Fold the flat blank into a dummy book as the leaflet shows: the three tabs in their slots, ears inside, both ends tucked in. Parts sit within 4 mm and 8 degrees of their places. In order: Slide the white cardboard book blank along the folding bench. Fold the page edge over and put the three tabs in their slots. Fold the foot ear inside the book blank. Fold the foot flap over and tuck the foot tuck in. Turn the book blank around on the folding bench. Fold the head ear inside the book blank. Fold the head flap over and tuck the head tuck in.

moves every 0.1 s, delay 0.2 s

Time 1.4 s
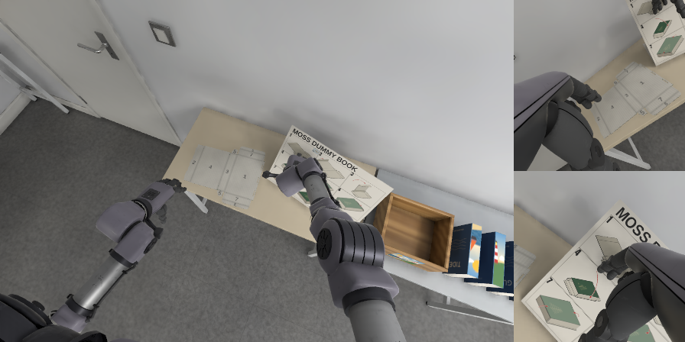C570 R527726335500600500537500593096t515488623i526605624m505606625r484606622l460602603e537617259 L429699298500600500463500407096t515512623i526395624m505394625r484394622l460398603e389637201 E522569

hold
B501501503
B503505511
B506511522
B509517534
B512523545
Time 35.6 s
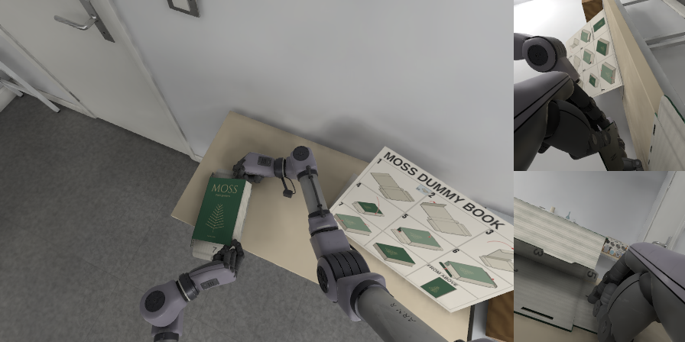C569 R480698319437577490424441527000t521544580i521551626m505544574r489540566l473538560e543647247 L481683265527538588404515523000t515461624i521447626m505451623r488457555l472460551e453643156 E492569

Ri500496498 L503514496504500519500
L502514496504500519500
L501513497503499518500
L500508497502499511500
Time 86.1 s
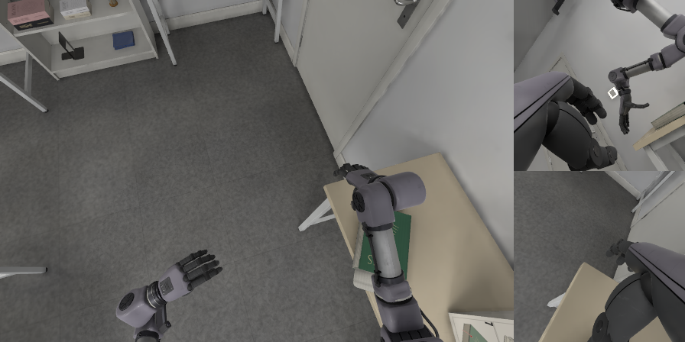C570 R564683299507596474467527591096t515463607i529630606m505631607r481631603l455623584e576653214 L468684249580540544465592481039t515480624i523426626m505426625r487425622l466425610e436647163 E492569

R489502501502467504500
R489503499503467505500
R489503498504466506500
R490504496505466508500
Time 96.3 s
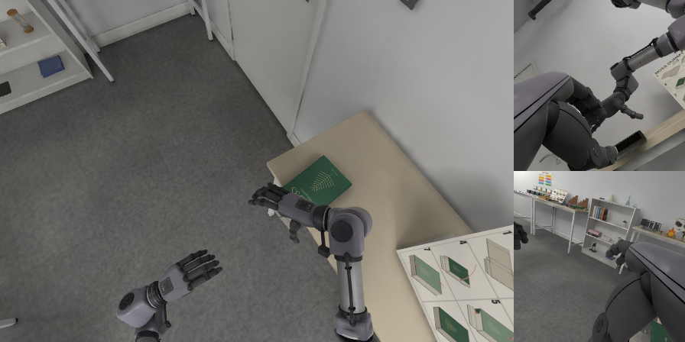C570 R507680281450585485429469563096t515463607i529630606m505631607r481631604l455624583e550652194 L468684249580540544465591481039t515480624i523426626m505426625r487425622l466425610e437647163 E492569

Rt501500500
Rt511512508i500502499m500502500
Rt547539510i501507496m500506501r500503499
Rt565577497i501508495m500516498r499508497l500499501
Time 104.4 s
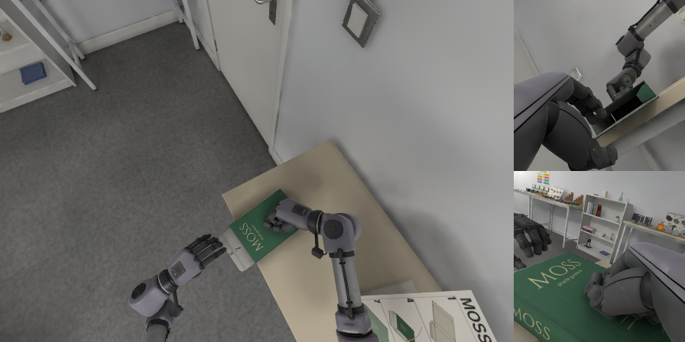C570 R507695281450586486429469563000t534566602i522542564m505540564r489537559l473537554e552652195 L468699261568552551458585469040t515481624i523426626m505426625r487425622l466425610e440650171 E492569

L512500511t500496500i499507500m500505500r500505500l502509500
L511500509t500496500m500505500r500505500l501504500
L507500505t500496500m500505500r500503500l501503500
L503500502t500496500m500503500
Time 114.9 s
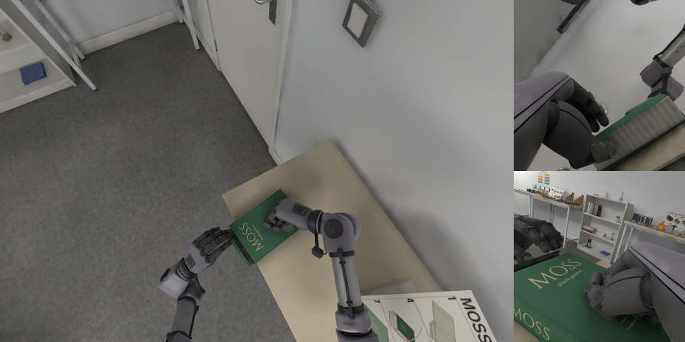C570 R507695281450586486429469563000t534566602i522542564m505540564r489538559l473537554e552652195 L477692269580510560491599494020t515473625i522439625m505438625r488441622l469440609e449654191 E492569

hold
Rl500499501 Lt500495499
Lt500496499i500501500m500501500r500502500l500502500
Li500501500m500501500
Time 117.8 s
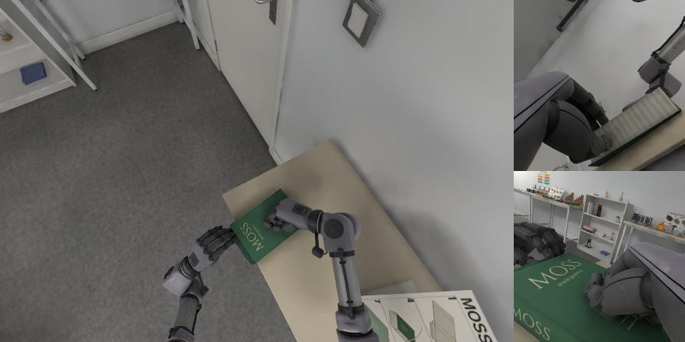C570 R507695282450586486429469563000t534566602i522542564m505540564r489537559l473536554e553653195 L478694270580510560492600494011t515466624i522440626m505440625r488440622l469440609e450655195 E492569

L503496502t501495499i500504499m500502499r500505500l501505500
L503495502500500500500t501493498i500504499r501506500
L502495501499500502500t501490498i500504499l501504500
Rl500500501 L501494500498500504500t501489497i500504499m500502500r500503499
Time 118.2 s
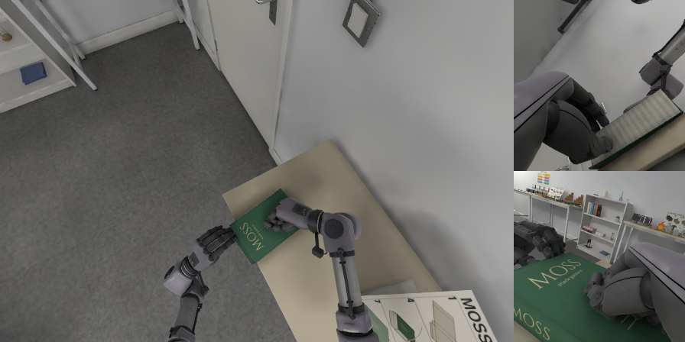C570 R507695282450586486429469563000t534566601i522542564m505540564r489537559l473537554e552652195 L478693270580510560492600494012t515468625i521442625m505441625r488443622l470443610e450655194 E492569

L500494499497500504500t501491498i500502499m500501500r500502499
L500494500497500503500r500496500l499495500
L501496501t500502501i500496501m500498501r500494500
L502498502
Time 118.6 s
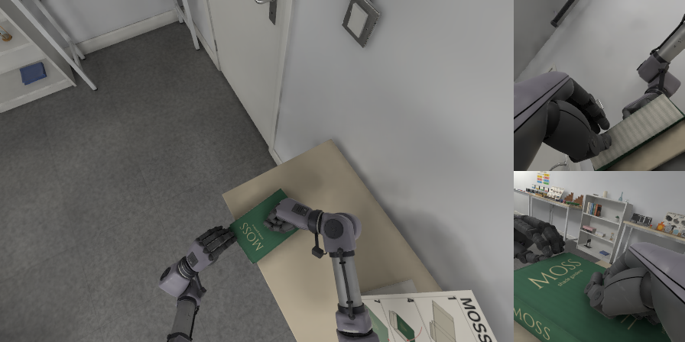C570 R507695282450586486429469563000t534566601i522542563m505540564r489537559l473537554e552652195 L478691270579517559486599490005t515464624i521445624m505443625r489446621l470444610e450654188 E492569

Rl500499501 L504499502
L504500502
L504500502t500502500
L503501502
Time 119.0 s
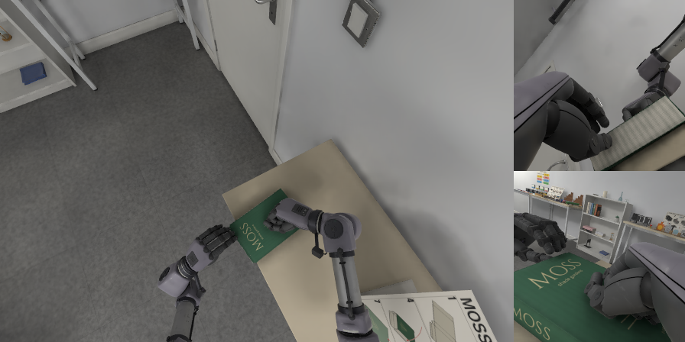C570 R507695282450586486429469563000t534566601i522542563m505540564r489537559l473536555e552652195 L479691270579517559486598490008t515464624i521441625m505441626r488440621l469440610e450654188 E492569

Rr500501500 L503501502
L503500502500500500500t500503501
Rl500501500 L504500502
Lt500504501
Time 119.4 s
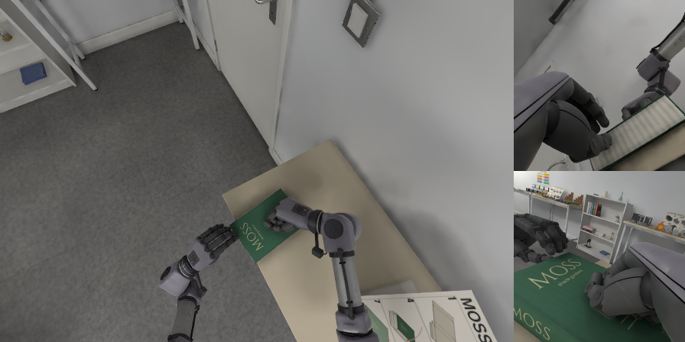C570 R507695282450586486429469563000t534566601i522542563m505540564r489538558l473536555e552652195 L479691271579517559486598490008t515464624i521441625m505441626r488440621l469440610e451654188 E492569

hold
Rr500499500 Lt500505502
hold
hold
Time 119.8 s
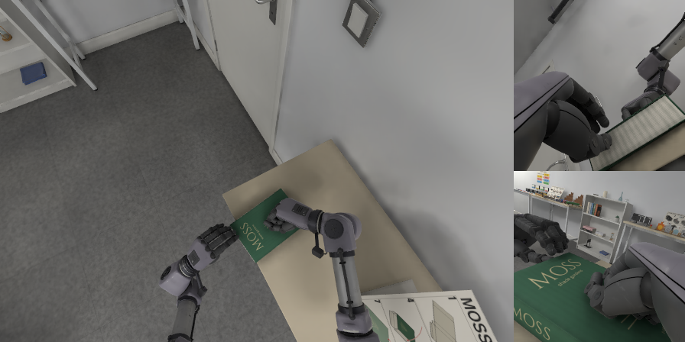C570 R507695282450586486429469563000t534566601i522542563m505540564r489538558l473537554e553652195 L479691271579518559486598489008t515464624i521441625m505441626r488440621l469440610e451654188 E492569

hold
Rl500499500 Lt500506501
hold
R499506497
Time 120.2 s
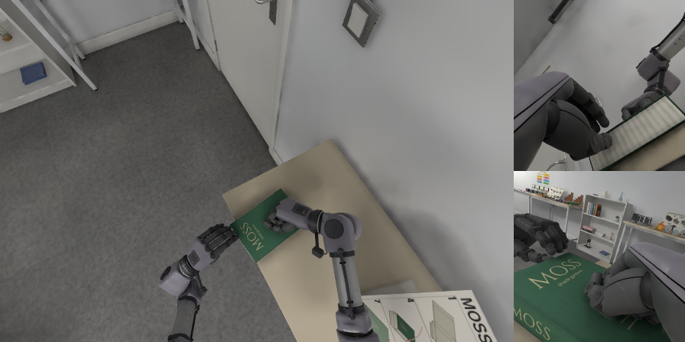C570 R507695282450586486429469563000t534566601i522542563m505540564r489537559l473536554e553653195 L479691271579518559486598489008t515464624i521441625m505441626r488440621l469440610e451654188 E492569

R500500496 L502501501t500507501
R500492497
R500481498t500499501 L501500500t500505501
R500473499t501501499 L501499500t500498500
R504472495t501502498 L505500504t500496499
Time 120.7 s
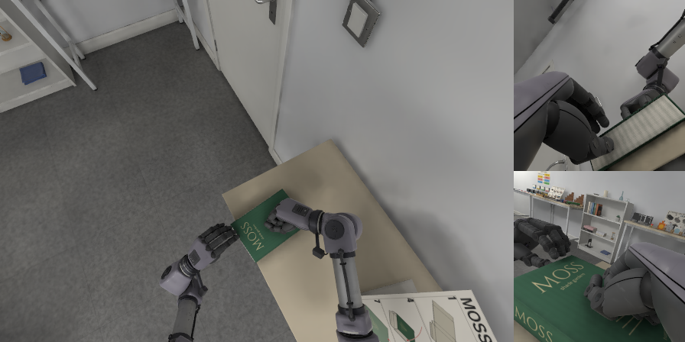C570 R507691281450585485429469563000t533563604i522542563m505540564r489537558l473536554e552652194 L480691271579517559486598490014t515470625i521441625m505441626r488440621l469440610e451654189 E492569

R508473491 L511500508t500495499
R511475490 L514500510
R511476490 L511500507
R510476490 L500501500
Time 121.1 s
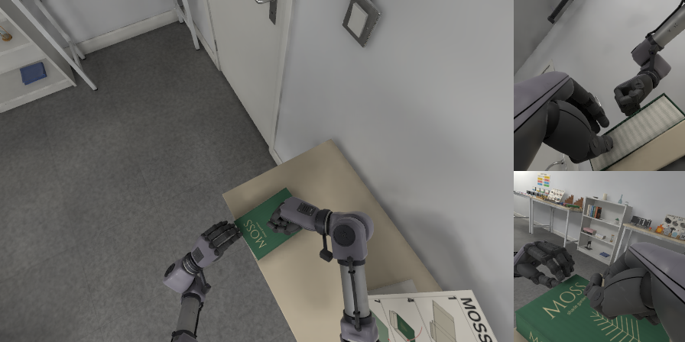C570 R510679278450585485429470563000t534564602i522542563m505540564r489537558l473536554e554652191 L483691274579517559486599490010t515466624i521441625m505441626r488440621l469440610e453654191 E492569

R510476489 L488500492
R510475489 L478494484
R509477490 L473488479
R506487494 L467483476
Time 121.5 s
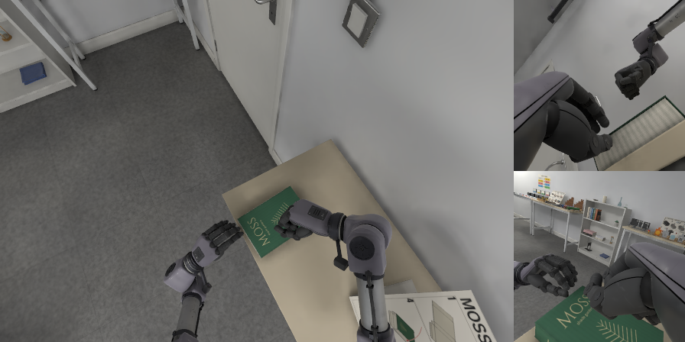C570 R514669274450585485429470563000t534564602i522542563m505540564r489537558l473536554e562650188 L480690271579517559486598490009t515465624i521441625m505441626r488440621l469440610e451654188 E492569

R502496498 L464480474
L463478474
L469479477
L482487486
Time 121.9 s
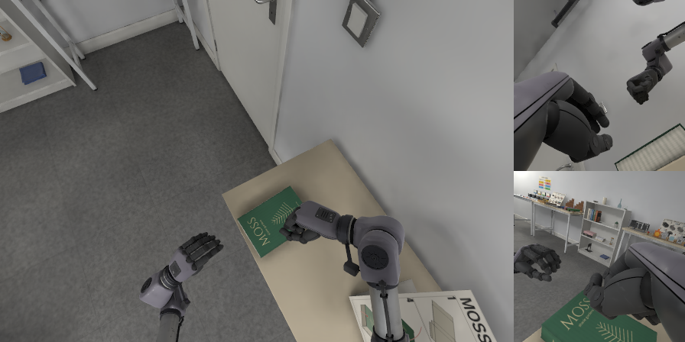C570 R516665272450585485429469563000t534564602i522542563m505540564r489537558l473536554e566650187 L466682261579518559485598489009t515465624i521441625m505441626r488440621l469440610e442651174 E492569

hold
hold
L501500501
Ri500499501
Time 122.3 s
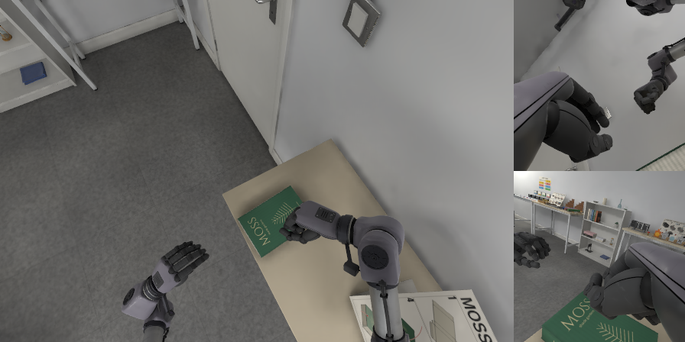C570 R516665272450585485429469563000t534564602i522542563m505540564r489537558l473536554e566650187 L461678257579518559486598489009t515465624i521441625m505441626r488440621l469440610e439650170 E492569

Rt500494507i499494514m500499505r500500502
Rt498474519i499501543m500501526r501496515l501498507
Rt493448523i501533560m500530554r500510546l501500530
Rt483439514i505564548m500554554r497549561l496525551
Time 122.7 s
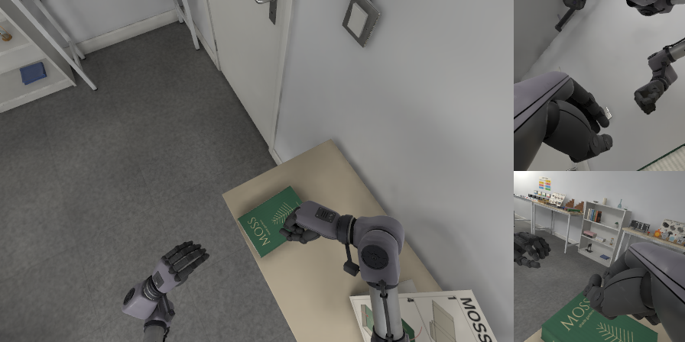C570 R516665272450585485429469563000t535555611i521536578m505538572r489536562l473535556e566650187 L461678257579517559486598490009t515465624i521441625m505441626r488440621l469440610e439650170 E492569

Rt486449502i505561519m500562533r495567546l489558544
Rt487470496i503536499m500541509l488560521
Ri501512497m500520500r498524500l491543498
Rr499512498l497515495
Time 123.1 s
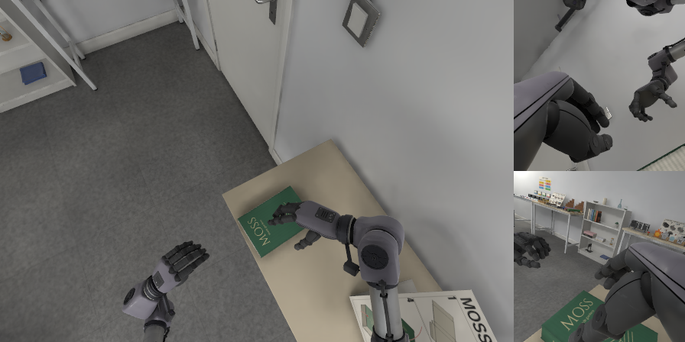C570 R516665272450585485429469563092t519492624i525599626m505599626r485594624l464583610e566650187 L461678257579517559486598490009t515465624i521441625m505441626r488440621l469440610e439650170 E492569

Rl498508496
Lt500502500i500498500m500499500r500499500l500498500
Lt500505500i501495500m500495500r500495500l499495500
Lt500508500i501491500m500492500r499492500l499494500
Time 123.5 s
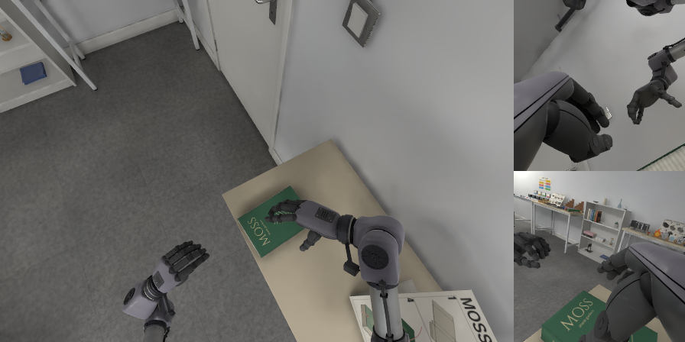C570 R516665272450585485429469563096t515488623i526605624m505606626r484606622l461600604e566650187 L461678257579517559486598490010t515466624i522441625m505441626r488440621l469439610e439650170 E492569

Lt500510500i501490500m500489500r499491500l498490500
Lt500511500i501489500m500489500r499490500l498489500
Lt500512500i501489500m500489500r499489500l498489500
Lt500512500i501489500m500489500r499489500l498490500
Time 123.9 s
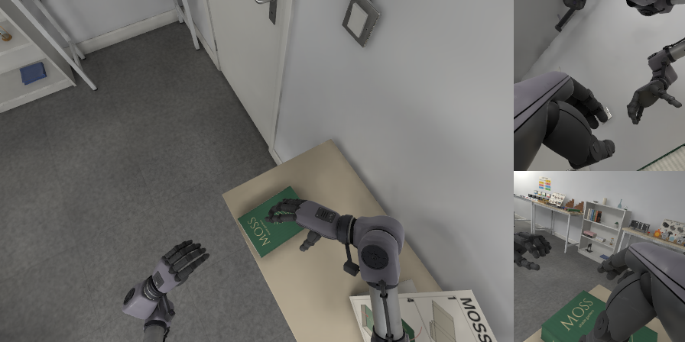C570 R516665272450585485429469563096t515488623i526605624m505606626r484606622l460602603e566650187 L461678257579517559486598490032t515476624i523430625m505429626r487430621l467429610e439650170 E492569

Lt500512500i501489500m500489500r499488500l498490500
Lt500512500i501489500m500489500r499488500l498492500
Lt500512500i501489500m500489500r499488500l498493499
Lt500511500i501489500m500489500r499489500l498493498
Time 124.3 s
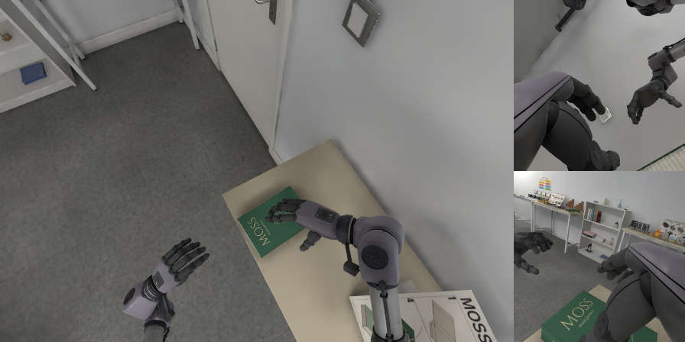C570 R516665272450585485429469563096t515488623i526605624m505606626r484606622l460602603e566650187 L461678257579517559486598490060t515491624i524416625m505416626r486415622l464416610e439650170 E492569

Lt500511500i501491500m500489499r499490500l498492497
Lt500511500i501492501m500489500r499489500l498491497
Lt500511499i501492500m500489500r499490500l498492497
Lm500492500l499494497
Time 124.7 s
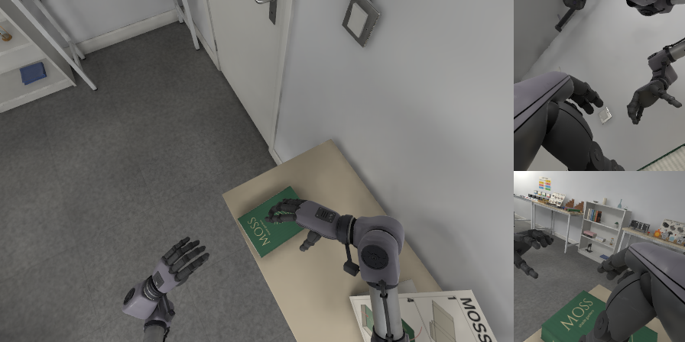C570 R516665272450585485429469563096t515488623i526605624m505606626r484606622l460602603e566650187 L461678257579517559486598490088t515505624i525402626m505402625r485401622l462406607e439650170 E492569

Li501495499r500496500l499495497
hold
hold
hold
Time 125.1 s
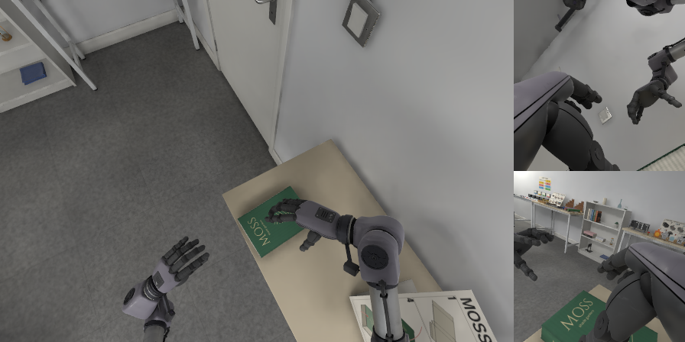C570 R516665272450585485429469563096t515488623i526605624m505606626r484606622l460602603e566650187 L461678257579517559486598490096t515512623i526396625m505394625r484394622l461402605e439650170 E492569

hold
hold
hold
hold
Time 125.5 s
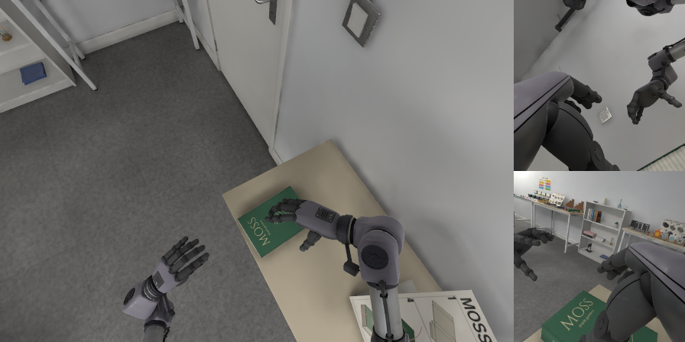C570 R516665272450585485429469563096t515488623i526605624m505606626r484606622l460602603e566650187 L461678257579517559486598490096t515512623i526396625m505394625r484394622l461401605e439650170 E492569

hold
hold
hold
hold
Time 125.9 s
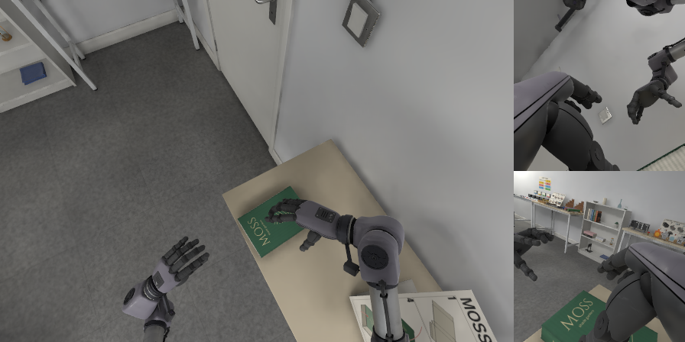C570 R516665272450585485429469563096t515488623i526605624m505606626r484606622l460602603e566650187 L461678257579517559486598490096t515512623i526396625m505394625r484394622l461401605e439650170 E492569

done
